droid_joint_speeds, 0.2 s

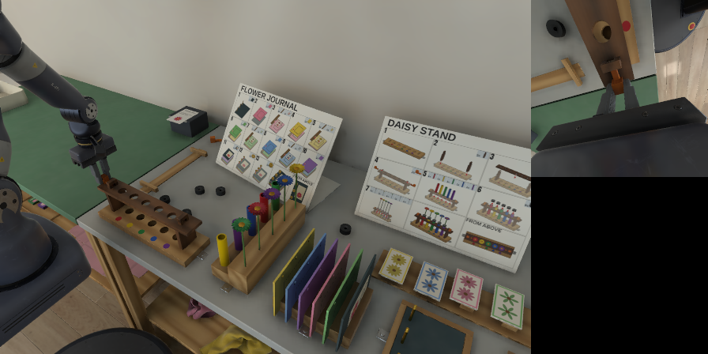R joints -21 30 114 3 35 -72, 366 126 118, 0 3 -100, -100 0 0, 17. Torso joints 548. Base. Camera -54 -744 727, 66 45 -60, 55 -84 -2

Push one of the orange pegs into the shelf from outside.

[0.04, 0.00, 0.01, 0.00, -0.01, -0.04, 0.90, 0.000, 0.000, 0.000, 0.00]
